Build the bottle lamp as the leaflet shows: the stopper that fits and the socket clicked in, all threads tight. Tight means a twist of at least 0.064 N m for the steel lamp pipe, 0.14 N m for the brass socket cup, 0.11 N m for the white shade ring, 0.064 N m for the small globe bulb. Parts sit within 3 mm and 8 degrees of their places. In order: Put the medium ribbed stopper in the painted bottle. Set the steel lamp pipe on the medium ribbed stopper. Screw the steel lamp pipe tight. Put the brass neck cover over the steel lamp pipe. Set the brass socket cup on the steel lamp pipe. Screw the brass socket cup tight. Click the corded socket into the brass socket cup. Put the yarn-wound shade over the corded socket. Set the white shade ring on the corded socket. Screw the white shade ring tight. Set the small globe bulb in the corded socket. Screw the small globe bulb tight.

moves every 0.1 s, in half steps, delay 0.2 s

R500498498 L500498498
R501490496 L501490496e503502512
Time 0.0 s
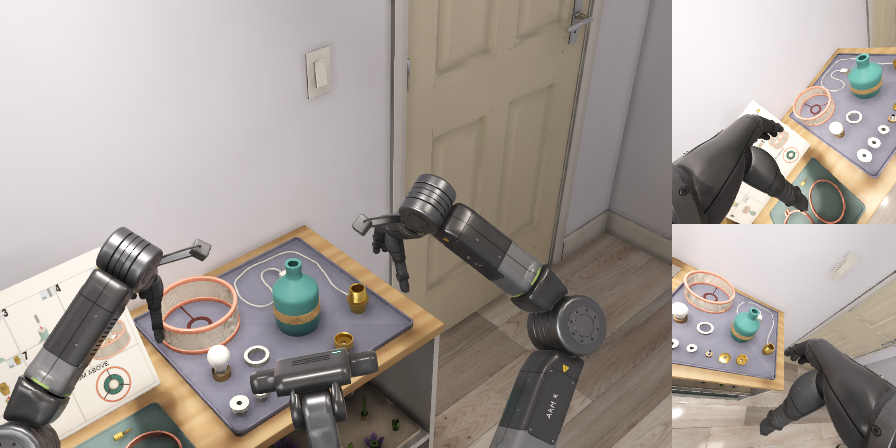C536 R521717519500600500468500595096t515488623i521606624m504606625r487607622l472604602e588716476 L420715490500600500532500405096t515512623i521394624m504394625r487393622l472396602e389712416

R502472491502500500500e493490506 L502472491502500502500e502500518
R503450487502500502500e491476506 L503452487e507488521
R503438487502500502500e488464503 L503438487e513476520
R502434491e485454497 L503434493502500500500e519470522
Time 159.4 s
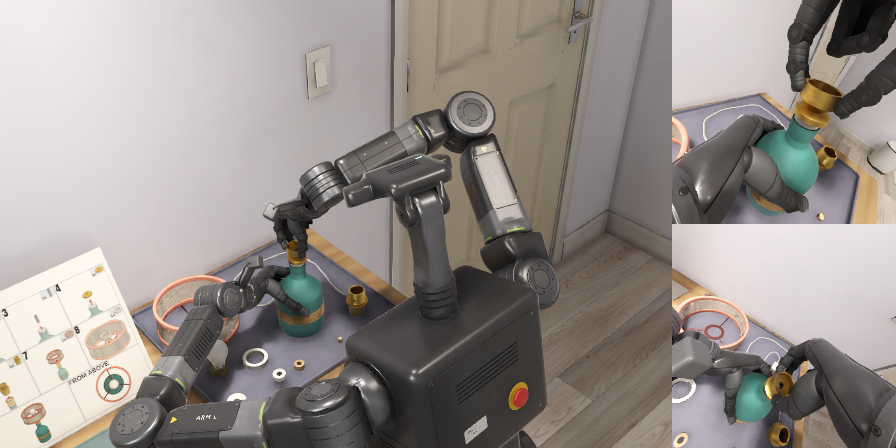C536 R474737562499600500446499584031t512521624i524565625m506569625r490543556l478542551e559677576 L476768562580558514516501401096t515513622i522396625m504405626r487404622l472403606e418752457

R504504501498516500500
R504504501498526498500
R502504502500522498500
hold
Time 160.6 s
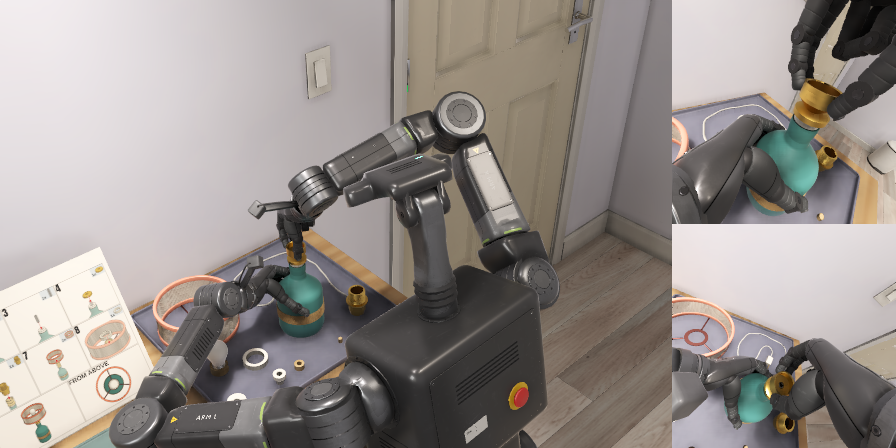C536 R474738562499600500467499594031t514521624i524565625m506569625r490543556l478542551e554675572 L476768562580558514516502401096t515513622i523396625m504405626r487404622l472403606e418752457

hold
R504504501498516500500
R502504502498528500500 Lt500495501i496507502m501502500
R502504502500524500500
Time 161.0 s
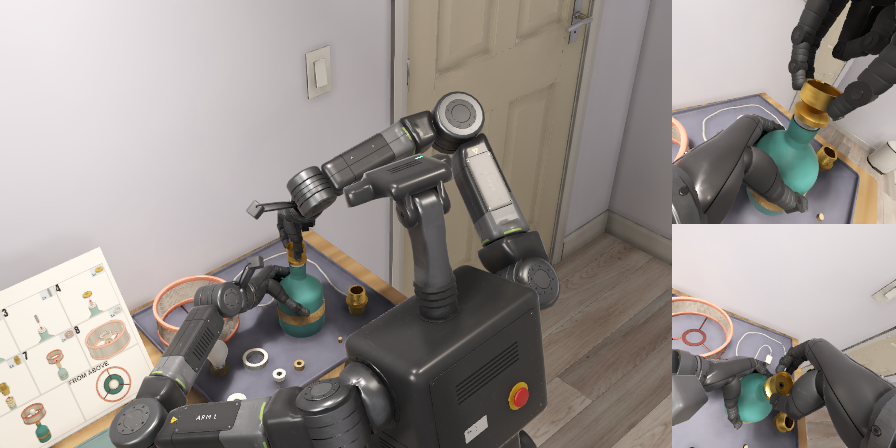C536 R474738562500600500468500595031t514521624i524565625m506569625r490543556l478542551e553675572 L476768562580558514516502401096t515513622i523396625m504405626r487404622l472403606e418752457

hold
hold
R504504501498516498500e487494487
R502504502498528500500
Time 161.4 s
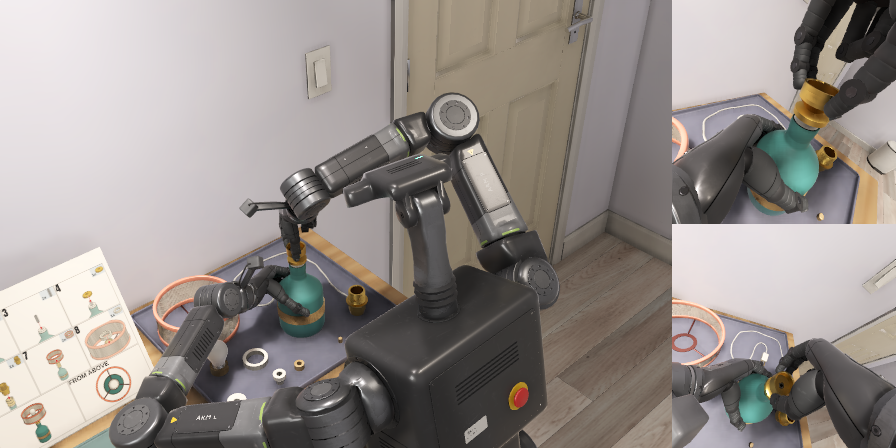C536 R474738562499600501479499598031t514521624i524565625m506569625r490543556l478542551e551674570 L476768562580558514516502401096t515513622i521397625m505405626r487404622l472403606e418752457

R502504500498524500500
R502504500500512500500t502529489i498491497m500483493 Lt500495501i499504501
R506502501t496524491i498490497m500479492
Rt492514495i499492498m500484495
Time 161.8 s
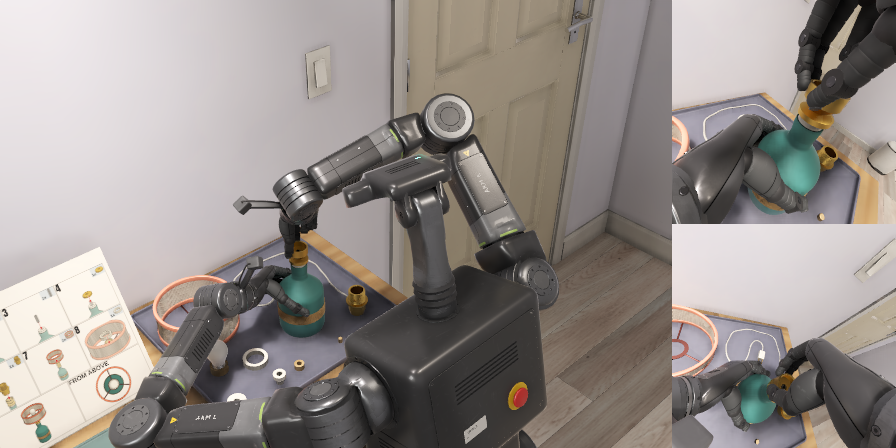C536 R474738562499600500492500600012t527536621i523558623m505567625r490543556l478542551e548673568 L476769562580558515517502401096t515513622i520398625m505405626r487404622l472403606e418752457

Rt492508498m500485496 Li499504501m499503499
R506498492498496498500t492507498m500487495
R505496493498490498500t492495502i500504501m501496498r500499502l500499501
R505494495498486500500t490479505i501516502m501509500r500499504l501499504
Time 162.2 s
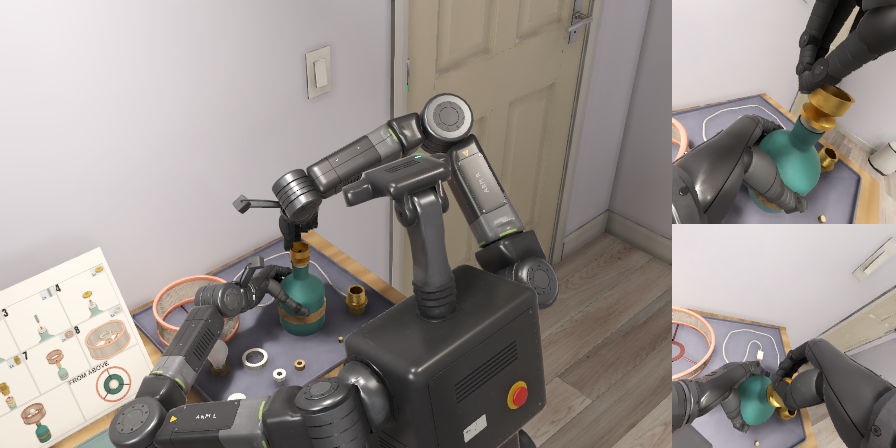C536 R474738563499600501493499600000t527546618i523555623m505562625r490543556l478542551e548673567 L476769563580558515517502401096t514513622i521397625m505405626r487404622l472403606e418752457

R505494497500488500500t489471506i502521502m501515501r500498506l501497508
Rt489469505i501517502m500515501r500499504
Rt489471503m500508501
R504500499t491483499m500502500r500500502l500500502
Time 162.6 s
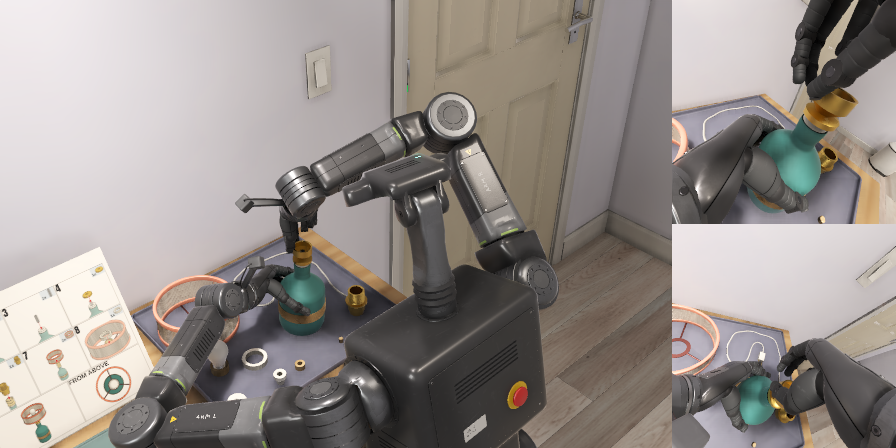C536 R474737563500600500486499599030t521528623i524573625m506573625r490541561l479540557e550673568 L476768563580558516518502402096t516512622i521397625m505404625r487405622l472403606e418752457

Rt499499500
Rt502506500r500500502
Rt503508501r500500502 Li501505501m499503500
hold
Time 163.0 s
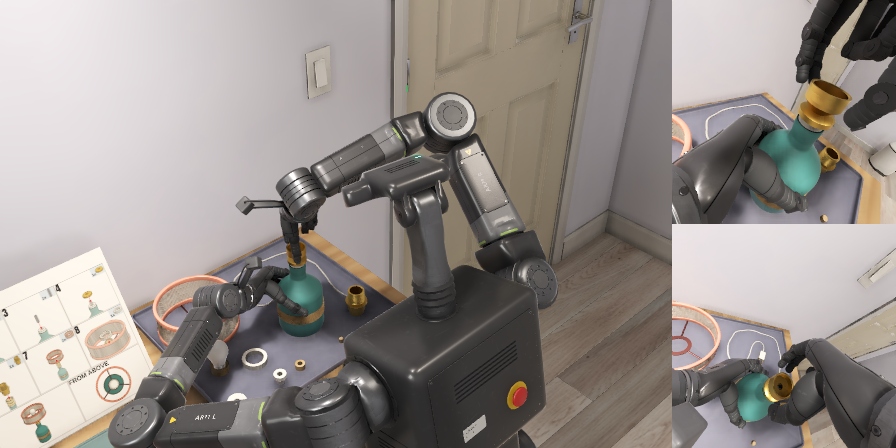C536 R474737562500600500485500599053t512510624i524577626m506578625r490541564l478539560e550673568 L475769563580558515518501402096t515512622i520397625m504404625r487405622l472403606e418752457

R504500499498484500500
R507500496498442500500t501501500
R512498497500404500500e579530558
R512496497500382502500e591546568
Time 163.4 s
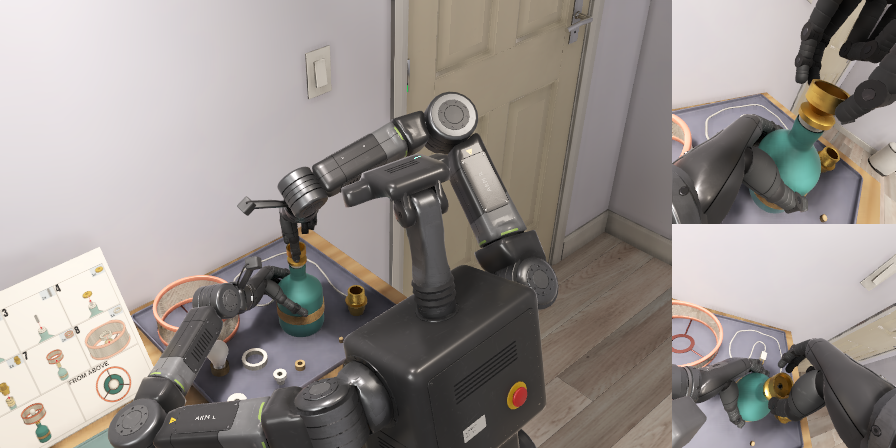C536 R474737562500600500479500598047t514516625i524577626m506578625r490541565l478539560e550674569 L475769563581557515518501402096t515512622i520397625m504404625r487405622l472403606e418752457

R506496501500396502500t500504500i500495500m500496500e577550559 Lt500495501i502504501
R502498500500438502500t500505500i500494500m500495500
R502500500500476502500t500505500i500494500m500495500
R502498498t500499500i500494500m500495500
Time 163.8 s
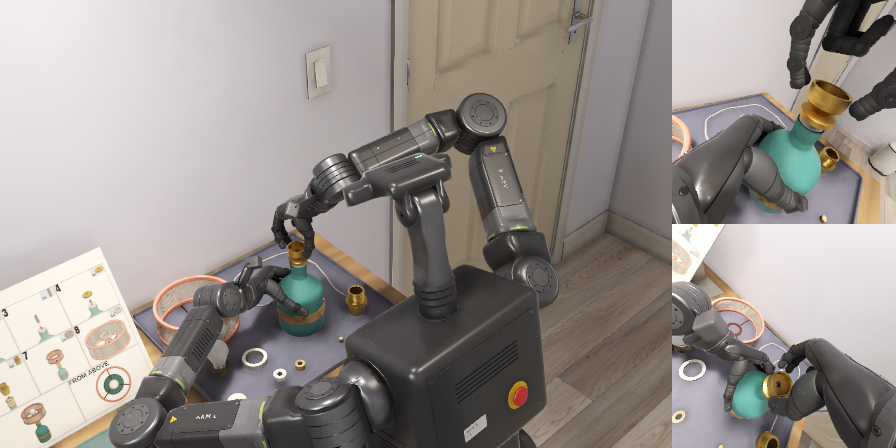C536 R475737562500600500421500561042t515518625i524575626m506575625r490541565l478539560e566681580 L475769563580557515518501402096t515512622i521397625m504404625r487405622l472403606e418752457

Rt500499500i500494500m500495500
Ri500494500m500495500
Ri500498500m500495500
Rt501512498i499495498m500497499l501500499
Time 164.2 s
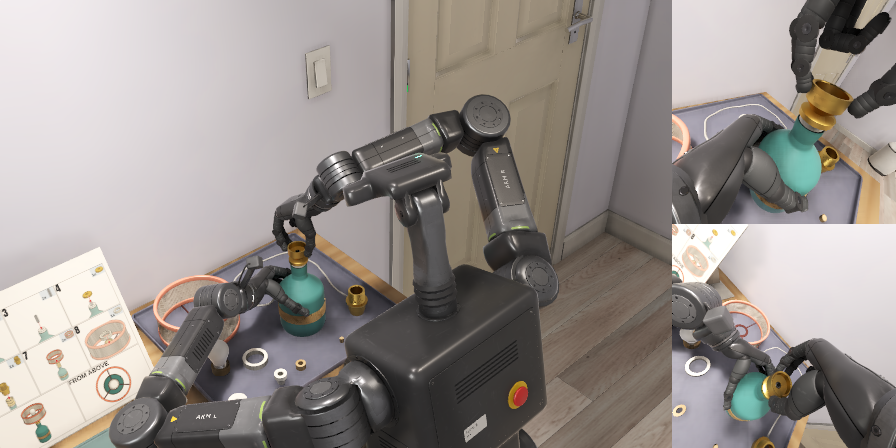C536 R475737562499600500418500557036t515518625i524568626m506570625r490541565l478539560e568683582 L476769563581557515517501402096t515512622i521397625m504404625r487405622l472403606e418752457

Rt502524495i498490497m499492497r500500497l501500497
Rt503534490i498485495m499487494
Ri498484495r500500497l501500497
Rt503533490i498483495m500485495r500500497l501500498
Rm500486495l501500498
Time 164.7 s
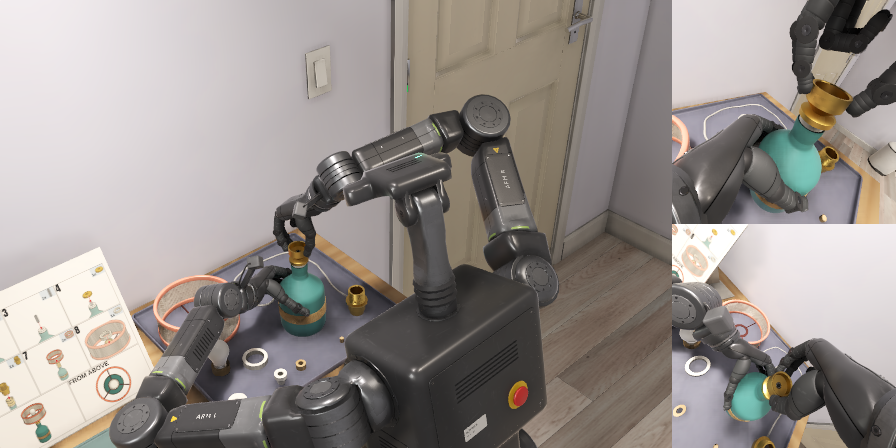C536 R475737562500600500418500557032t515520624i524566625m506568625r490541563l479539557e568683582 L476769563581557515517501402096t515512622i521397625m504404625r487405622l472403606e418752457

Rr500500497l500500498
hold
Rm500486494r500501497l500500498
hold
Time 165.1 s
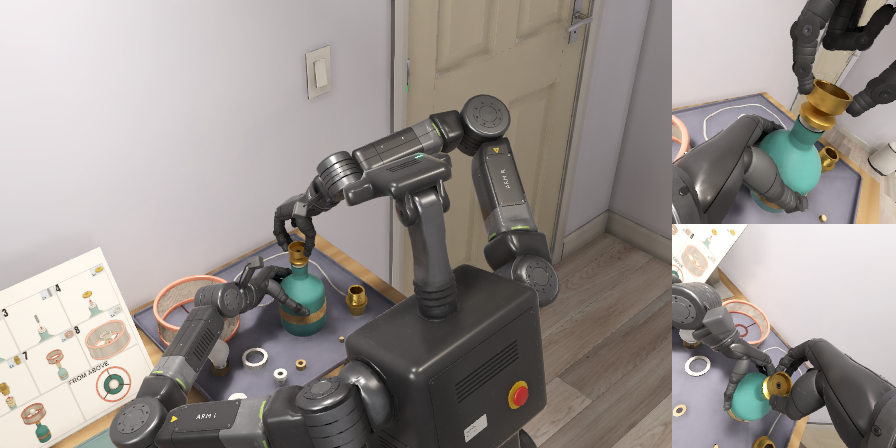C536 R475737562499600500418500557032t515520625i524565626m506567625r490540560l479539554e568683582 L476769563581557515517501402096t515512622i521397625m504404625r487405622l472403606e418752457

hold
R500502498500530500500r500501498l500501499
R500506498500556500500
R500506498500550500500
Rt509533489r499501499l500501499
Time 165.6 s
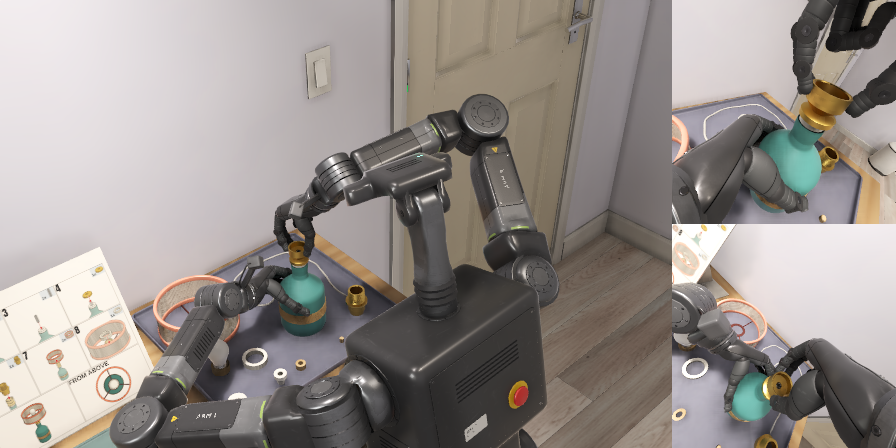C536 R475737562499600500425500566031t512520624i524565625m506567625r490542557l479540552e567682581 L476769563580558515517501402096t515512622i521397625m504404626r487405622l472403606e418752457

Rt513533490i497486495
hold
hold
R502504500500516498500t514534489r500501500l500501500e487488487
